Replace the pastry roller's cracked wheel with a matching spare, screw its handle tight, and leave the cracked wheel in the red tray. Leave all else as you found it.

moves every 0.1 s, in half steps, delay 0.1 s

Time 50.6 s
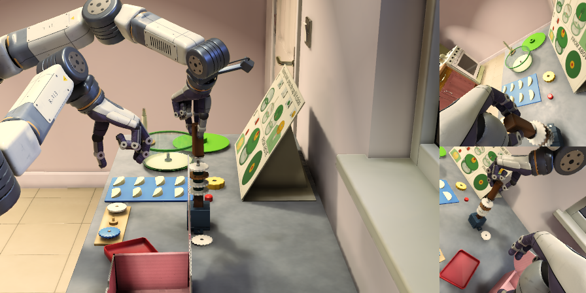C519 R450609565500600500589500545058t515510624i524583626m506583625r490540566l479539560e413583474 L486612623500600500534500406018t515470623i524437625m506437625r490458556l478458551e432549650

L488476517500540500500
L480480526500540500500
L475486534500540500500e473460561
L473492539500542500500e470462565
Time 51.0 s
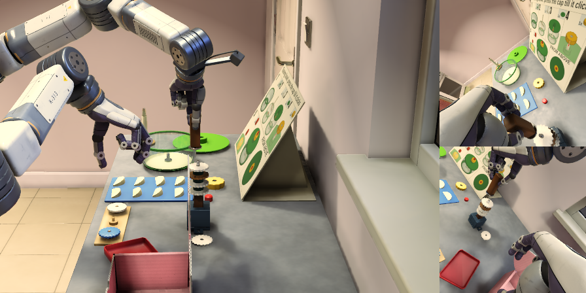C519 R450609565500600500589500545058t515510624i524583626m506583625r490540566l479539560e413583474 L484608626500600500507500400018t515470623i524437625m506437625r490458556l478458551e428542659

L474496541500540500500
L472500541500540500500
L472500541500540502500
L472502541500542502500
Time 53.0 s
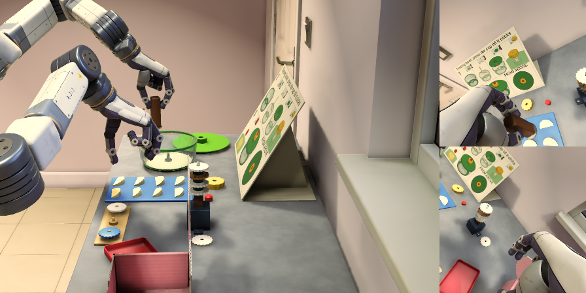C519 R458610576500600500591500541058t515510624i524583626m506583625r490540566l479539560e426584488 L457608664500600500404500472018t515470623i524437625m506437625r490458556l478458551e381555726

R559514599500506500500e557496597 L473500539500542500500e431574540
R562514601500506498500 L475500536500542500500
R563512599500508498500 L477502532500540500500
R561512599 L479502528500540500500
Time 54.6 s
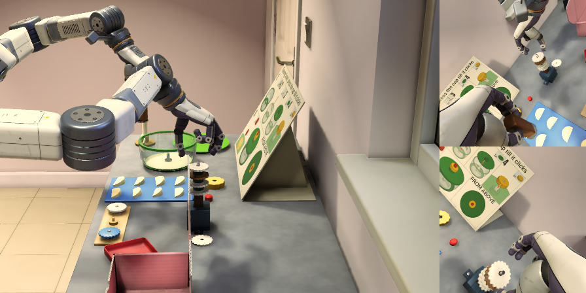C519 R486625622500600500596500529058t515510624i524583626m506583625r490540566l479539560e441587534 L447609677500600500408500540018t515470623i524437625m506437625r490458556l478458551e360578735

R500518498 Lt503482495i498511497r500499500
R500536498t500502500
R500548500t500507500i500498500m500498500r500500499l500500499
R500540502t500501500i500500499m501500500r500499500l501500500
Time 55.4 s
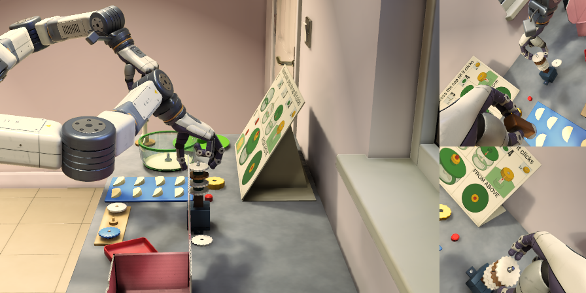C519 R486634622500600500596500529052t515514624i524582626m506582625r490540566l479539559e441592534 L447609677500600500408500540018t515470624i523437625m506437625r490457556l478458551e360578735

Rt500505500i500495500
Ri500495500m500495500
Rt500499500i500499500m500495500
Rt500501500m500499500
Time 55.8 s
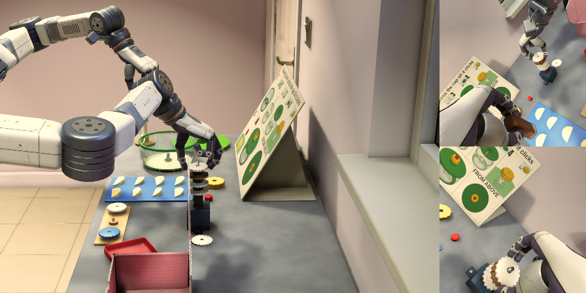C519 R486634622500600500596500529046t515516624i524578625m506577625r490540566l479539560e441592534 L447609677500600500408500540018t515470624i523437625m506437625r490457556l478458551e360578735

Rt500506499i500497499m500499499r500500498l500500498
Rt500508499r500500497l501500497
Ri500497500m500498500
Rt500505500m500497500r500500497l501500497
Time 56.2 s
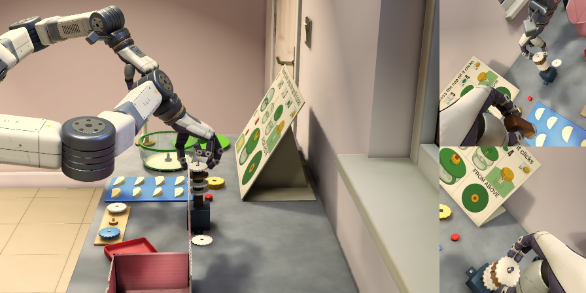C519 R486634622500600500596500529045t515517624i524578625m506577625r490540564l479539558e441592534 L447609677500600500408500540018t515470624i523437625m506437625r490457556l478458551e360578735

Rt501505500r500500497
Ri499496500l500500498
Rr500501498l500501498
R500490500500496500500
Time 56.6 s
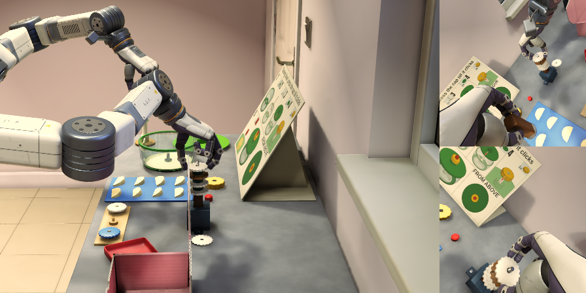C519 R486634622500600500596500529045t515517625i523577626m506577625r490540561l479539555e441592534 L447609677500600500408500540018t515470624i523437625m506437625r490457556l478458551e360578735

R500472500500488500500
R490452497500480500500r499501498l500501499e500472478
R469440489500476500500
R442454477500476500500
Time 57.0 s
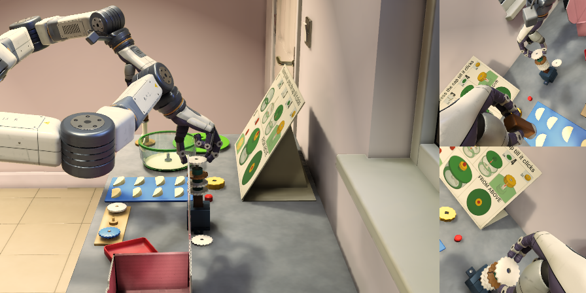C519 R484626622500600500592500539045t515517625i523577626m506577625r490541559l478541554e441588531 L448609677500600500408500540018t515470624i523437625m506437625r490457556l478458551e360577735

R414486466500476500500 L498500500
R402514461500478500500
R396534459500478500500e486520433
R413556468500478502500
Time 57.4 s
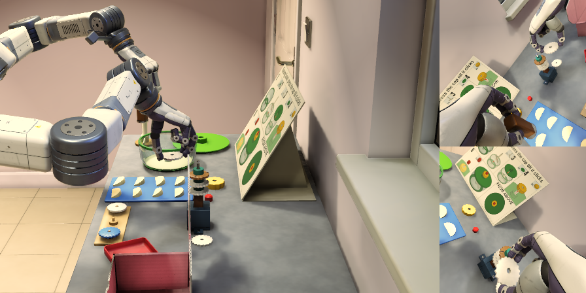C519 R467627615501600500585499552045t515517625i523577626m506577625r490541559l478541553e439590519 L447609677500600500408500539018t515470624i523437625m506437625r490457556l478458551e359577735

R440582477500476502500
R471604489500476502500 Lt501482494i498511496m500507497
R489616495500476500500
R498616500500478500500e483552488
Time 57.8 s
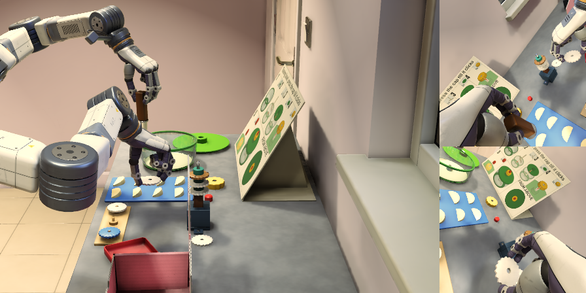C519 R459644612500600500576499565045t515517625i523577626m506577625r490541559l478541553e436600512 L447609677500600500408500539018t515470624i523437625m506437625r490457556l478458551e360578735

R500610500500478500500e483546492
R500594500500478500500
R500576500500476500500
R500548500500482500500
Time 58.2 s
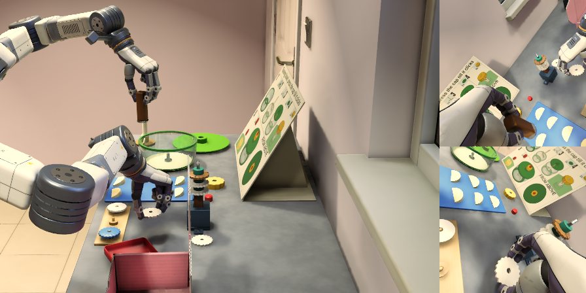C519 R459663612500600500565500576045t515517625i523577626m506577625r490541559l478541553e433608510 L447609677500600500408500540018t514470624i523437625m507437625r490457556l478458551e359577735

R500522500500490500500
hold
hold
hold
R502512502
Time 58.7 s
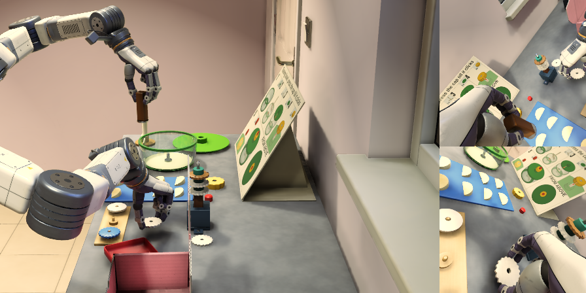C519 R459666612500600500562500578045t515517625i523577626m506577625r490541559l478541553e433609510 L447609677500600500408500539018t514470624i523437625m507437625r490457556l478458551e359577735

R504524502
R504532502
R502528502t500504500i500498500m500498500
R500518500t500501500i500499500m500499500
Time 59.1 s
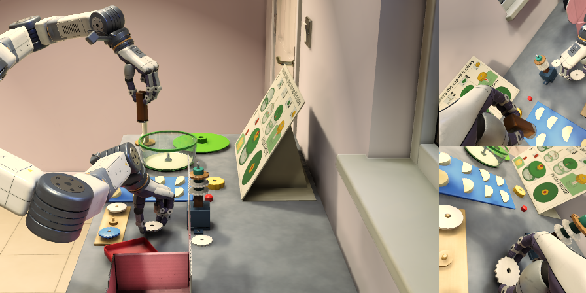C519 R460670612500600500562500578045t515517625i523577626m506577625r490541559l478541553e432612511 L447609677500600500408500540018t514470624i523437625m507437625r490457556l478458551e359577735

Rt500499500i500501500m500501500
Rt500497500i500503500m500503500
Rt500495500i500505500m500505500
hold
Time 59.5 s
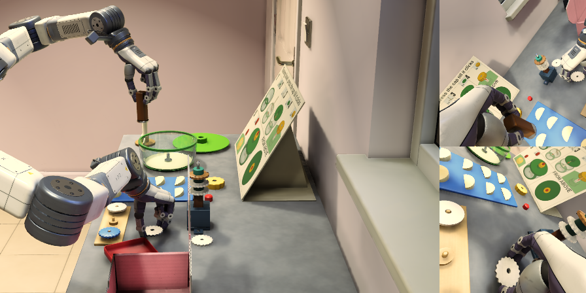C519 R459672612500600500562500578049t515515625i523579626m506578626r490541559l478541553e432612511 L447609677500600500408500540018t514470624i523437625m507437625r490457556l478458551e359577735

Rm500503500r500500502l500499502
Rr500498503l501498503
Rr501498504l500499502
Rr500498503l500500502
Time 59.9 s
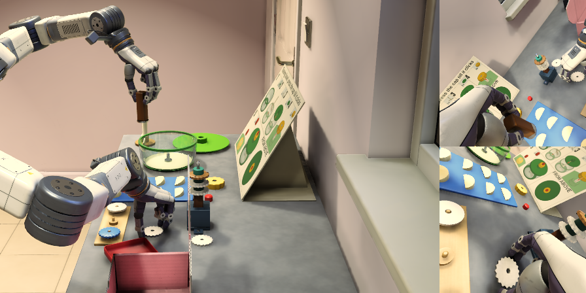C519 R459672612500600500562500578056t515511625i524583626m506582626r490540561l478540556e432612511 L447609677500600500408500540018t514470624i523437625m507437625r490457556l478458551e359577735

Rr500500502l500500502
Rr500500502
Rl501500502 Lt503481494i499510497
Rr500500502
R500488500500506500500r500501501
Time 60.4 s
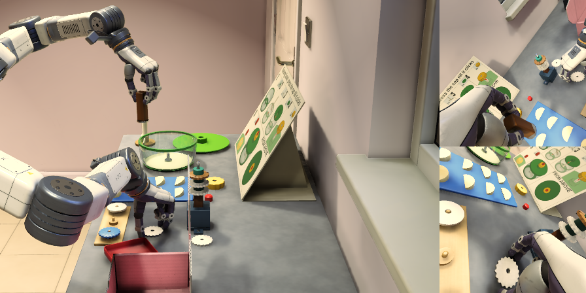C519 R459672612500600500562500578056t515511625i524583626m506582626r490539565l479540558e432612511 L447609677500600500408500540018t515470624i523437625m507437625r490457556l478458551e359577735

R500466500500514500500r500501501l500499501
R500436502500522500500t500510500i500490500m500495500
R500408502500526500500e517460506
R500386500500526500500t500505500i500495500m500495500e521444508
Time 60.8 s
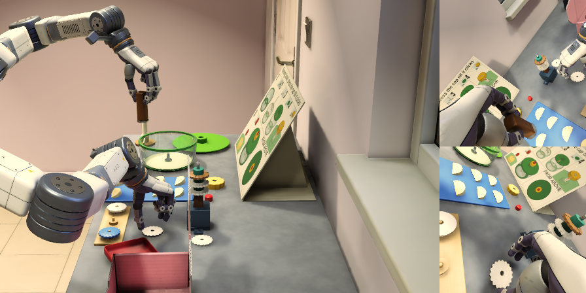C519 R459661612500600500571500570045t515517625i524575626m506579626r490540566l479539559e433609512 L447609677500600500408500540018t515470624i523437625m507437625r490457556l478458551e359577735

R502374500500526500500t500504500i500497500m500494500
R504374502500526500500t500501499i500497499m500499499
R513376505500526500500t500506499i500495499m500498499r500500498l500501498
R538392515498526500500t500502500i500498500m500498500r499500500l501500500
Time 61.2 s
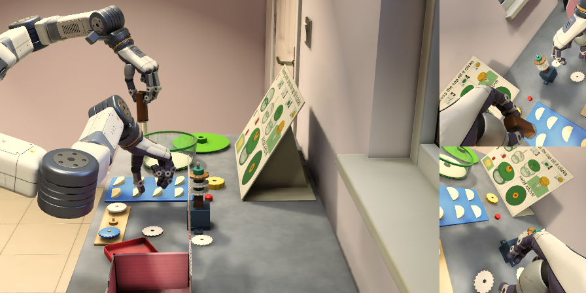C519 R460638613500600501582499557037t515521624i524571625m506575625r490540566l478539559e437598514 L447609677500600500408500540018t515470624i523437625m507437625r490457556l478458551e359577735

R573418527498526502500t500505500i500498500m500496500r500500498l501501499e521446554
R600448539500526502500t500501500i500501500m500500501r500500501l500500501e518460567
R610470542500526500500t500498500i500502500m500499500l500500501e515470573
R596492537500528498500t500497500e511482571
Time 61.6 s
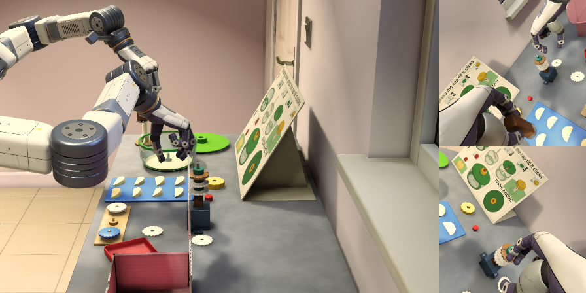C519 R477625619499600500591501542033t515524624i524571625m506573625r490540565l479539559e440589526 L447609677500600500408500540018t515470624i523437625m507437625r490457556l478458551e359577735

R571512526500526498500
R542520516500522498500
R519516506
hold
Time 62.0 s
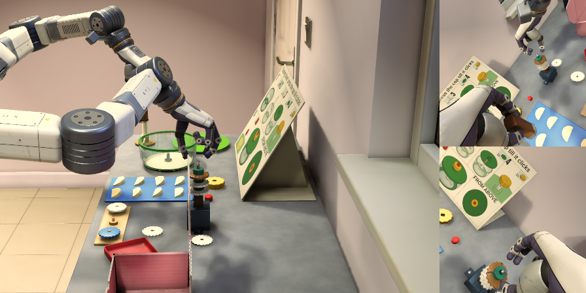C519 R486627623500600500596500529036t515521624i524572625m506572625r490540566l479539560e441589535 L447609678500600500408500540018t515470624i523437625m507437625r490457556l478458551e359577735

hold
hold
R500520498
R500538498i500499500
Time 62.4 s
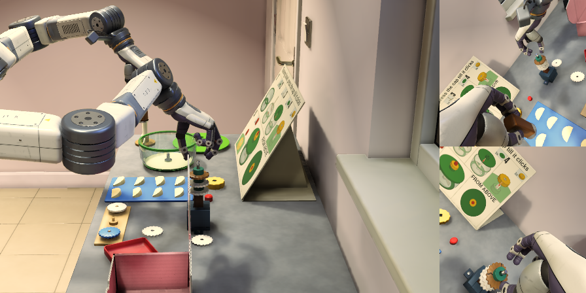C519 R486628622500600500596500529036t515521624i524572625m506572625r490540566l479539560e441590534 L447609677500600500408500540018t515470624i523437625m507437625r490457556l478458551e359577735

R500548498t500505500i500498500m500498500r500500499l500500499
R500542500t500503500i500496500m500497500r500500501l501500500
R500528500t500504500i500498500m500498500r500500499l500500499
Rt500499500i500499500m501500500r500500501l500500501
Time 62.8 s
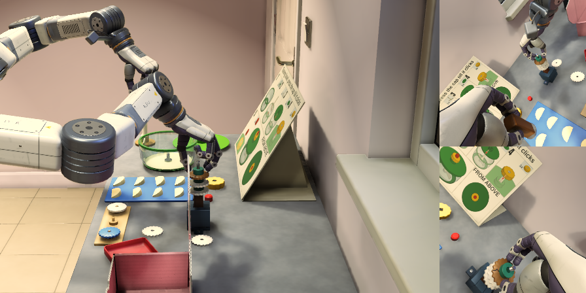C519 R486636622500600500596500529030t515525624i524569625m506570625r490540566l479539559e441594534 L447609677500600500408500540018t515470624i523437625m507437625r490457556l478458551e359577735

Rt500504499i500498499m500498499r500500499l500500499
Rt500504500i500495500m500495500r500500501l500500501
hold
Rt500503501m500496501
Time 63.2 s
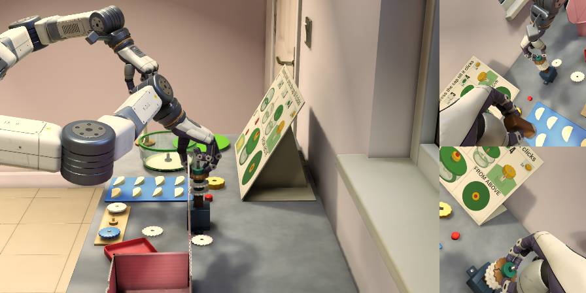C519 R486637622500600500596500529022t515528624i524566625m506566625r490540566l478539560e441594534 L447609677500600500408500540018t515470624i523437625m507437625r490457556l478458551e359577735

Rt500503500i500495500m500495500
Rt500499500i500500499m500495500
Rt500501500i500499500m500499500
Rt500507498i500498499m500499499r500500499l501500499
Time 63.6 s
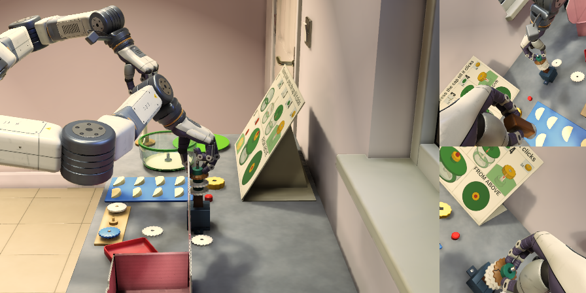C519 R486636622500600500596500529021t515527625i524565625m506563626r490540566l478539560e441594534 L447609677500600500408500540018t515470624i523437625m507437625r490457556l478458551e359577735

Rt500509498i500497500m500499499r500500497l501500497
Rt500506499
Rm500497499r500500497
Ri499496499r500500497l500500497
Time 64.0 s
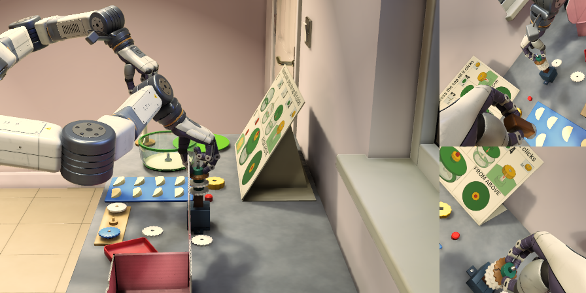C519 R486637622500600500596500529019t515529625i524564626m506564626r490540564l479539557e441594534 L447609677500600500408500540018t515470624i523437625m507437625r490457556l478458551e359577735

Rt501506499
Rr500501498l500501498
Rr500501498l500501499
R500490500500496500500l500501499
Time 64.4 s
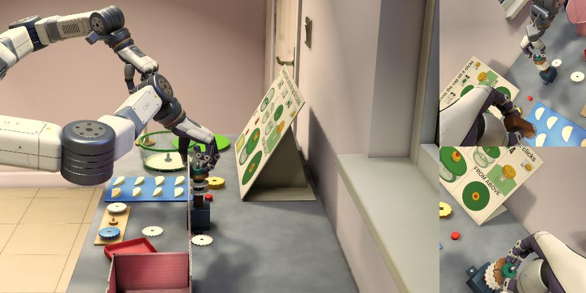C519 R486637622500600500596500529019t515529625i524564626m506564626r490541561l479540555e441594534 L447609677500600500408500540018t515470624i523437625m507437625r490457556l478458551e359577735

R500470500500488500500r500501498l500501499
R494448503500480500500
R482430506500476500500t501507498
R457446514500476500500m500497499l500500499e503468492
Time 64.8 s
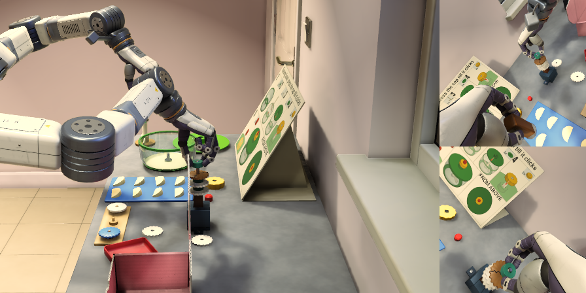C519 R485628623500600500592500539019t515530625i524564626m506564626r490541559l478541554e441591533 L447609677500600500408500540018t515470624i523437625m507437625r490457556l478458551e359577735

R428482525500478500500r499501499
R405524533500478502500
R397542536500478502500i499496499
R403556533500476502500m500496499
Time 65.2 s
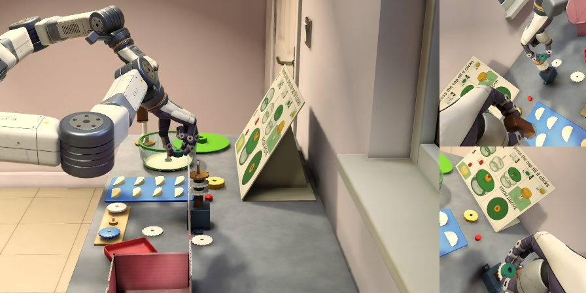C519 R469629628500600500585500552019t516530624i524564626m507564626r490542558l478541553e441591532 L447609677500600500408500540018t515470624i523437625m507437625r490457556l478458551e360578735

R412568530500476500500r500500499
R436584522500476500500e492546501
R465602511500478500500e489550493
R490610503500478502500e487552485
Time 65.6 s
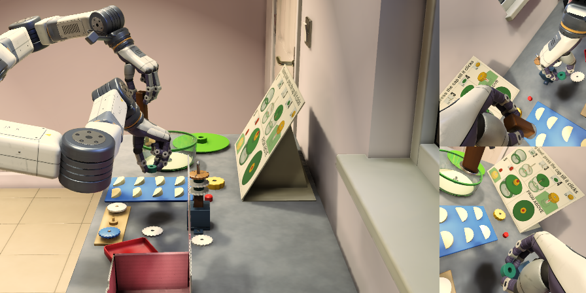C519 R456644633500600500576500565019t516529624i524564626m507563626r490542558l478541553e440600533 L447609678501600500408500540018t515470624i523437625m507437625r490457556l478458551e360577735

R500612500500478502500e485556485
R502592500502476500500e485548487
R500574500502476500500e489534489
R500548500502482500500e493518491
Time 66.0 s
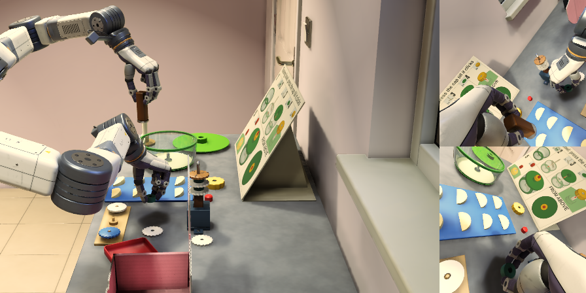C519 R456663633500600500565500576019t516529624i524564626m507563626r490542558l478541553e437609530 L447609677500600500408500540018t515470624i523437625m507437625r490457556l478458551e359577735

R500524500
hold
hold
hold
R502512500
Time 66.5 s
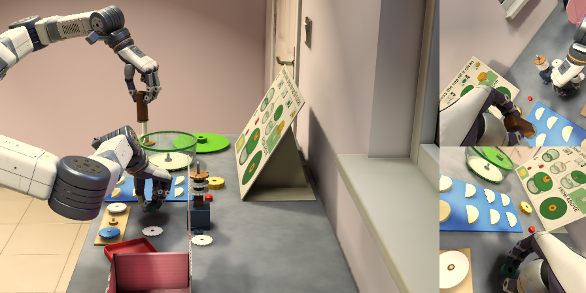C519 R456666633500600501562500578019t516529624i524564626m507563626r490542558l478541553e437610530 L447609677500600500408500540018t515470624i523437625m507437625r490457556l478458551e359577735

R504524502
R502532502
R500526500498500498500t500506499i500497499m500498499
R500516500t500502500i500499500m500499500
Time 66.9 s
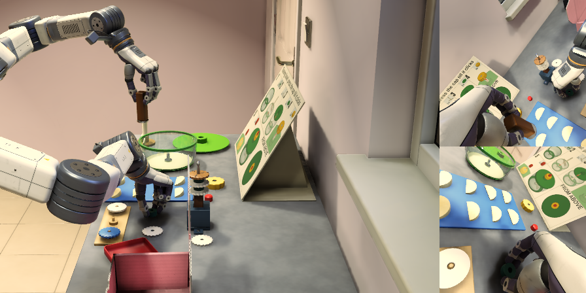C519 R457671633500600500562500578019t516529624i524564626m507563626r490542558l478541553e436613531 L447609677500600500408500540018t515470624i523437625m507437625r490457556l478458551e359577735

Rt500499500i500501500m500501500
Rt500497500i500504500m500503500
Rt500495500i500505500m500505500
Rt500494500i500506500m500508500r500498503l500500502
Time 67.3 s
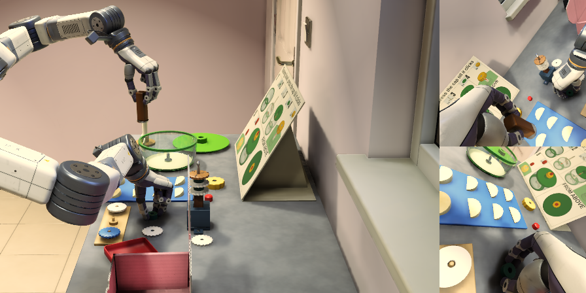C519 R457671633500600500562500578025t515526625i524567626m507566626r490542558l478541553e436613531 L447609677500600500408500540018t515470624i523437625m507437625r490457556l478458551e359577735

Rt500496500i500504500m500505500r501497504l500500503
Ri500502500r500499506l500499503
Rl500500503
Rr500501503 Lt502481493i499510496m499506498
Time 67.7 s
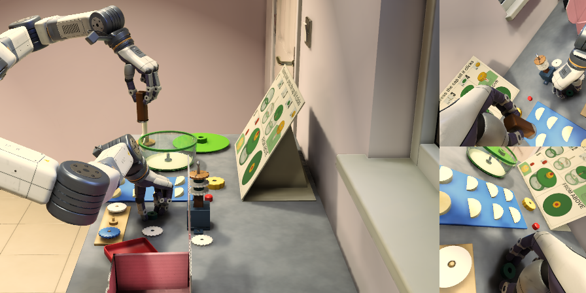C519 R457671633500600500562500578033t515523625i524571626m507571626r490540563l478540556e436613531 L447609677500600500408500540018t515470624i523437625m507437625r490457556l478458551e359577735

Rr500500502
Rr500500502l501500501
hold
hold
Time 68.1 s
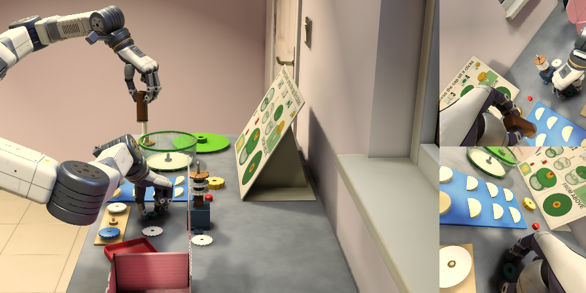C519 R457671633500600500562500578033t515522625i524571626m507571626r490540565l478540558e436613531 L447609677500600500408500540018t515469623i523436625m506436625r490457556l478458551e359577735

R500478500500508500500t500489500i500511500m500511500l500499501
R500454500500518500500t500487500i500513500m500513500
R500422500502526500500
R500402500500526500500l500500501e515458509
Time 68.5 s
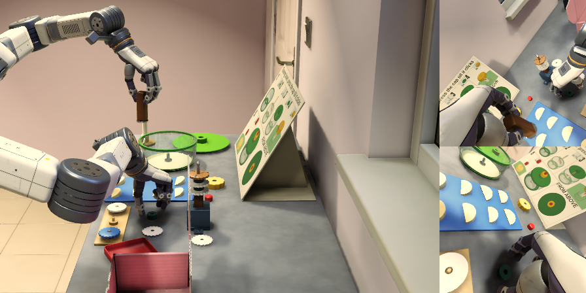C519 R457664633500600500570500572056t515511625i524583626m507583626r490540566l478540559e436611531 L447609677500600500408500540018t515469623i523436625m506436625r490457556l478458551e359577735

R500384500500526500500l501500501e519440514
R504378500500526500500
R523384492500526500500
R548396481500526502500 Lt501483494i499511497m500508497
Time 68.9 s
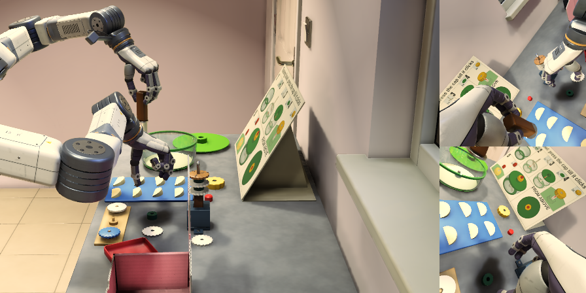C519 R458642632500600501581499559059t515509625i524584626m507584626r490540566l479540559e440600534 L447609678500600500408500540018t515469623i523436625m506436625r490457556l478458551e359577735

R578416471498526500500
R595436465500526500500e506458495
R603452462500526500500e506460495
R601464465500526500500
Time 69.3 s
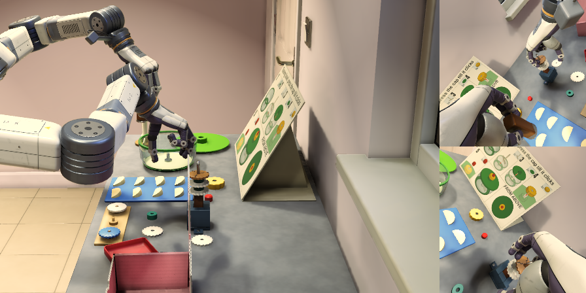C519 R474628626500600500590500544059t515509625i524584626m507584626r490540566l479540559e441591533 L447609677500600500408500540018t514470623i524437625m506436625r490457556l478458551e359577735

R580486473500526500500
R554504481500526500500
R525516490
R510510497500508498500
